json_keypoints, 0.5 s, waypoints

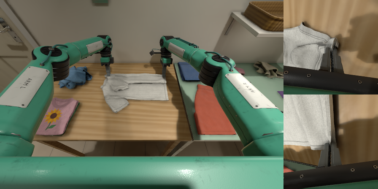R 726 -154 29, -40 1 -92, 92 0 -40, 3. L 730 229 31, -40 0 -92, 92 0 -40, 4. Base. Head 0 53. Camera 132 0 591, 60 0 -80, 0 -100 0
{"right": {"points": [774.3, -155.2, 138.9, 715.6, -153.9, 33.6, 736.9, -153.8, 24.3]}, "left": {"points": [777.9, 229.4, 141.3, 740.7, 229.4, 26.6, 719.1, 229.3, 36.0]}, "base": [0.0, 0.0, 0.000], "head": [-0.001, 0.921]}

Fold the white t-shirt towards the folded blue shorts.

{"right": {"points": [784.8, -154.2, 130.5, 727.0, -153.8, 24.8, 745.2, -153.8, 16.7]}, "left": {"points": [785.3, 228.5, 133.6, 746.2, 229.2, 19.8, 727.9, 229.1, 27.8]}, "base": [-0.2, 0.1, 0.000], "head": [-0.003, 0.921]}
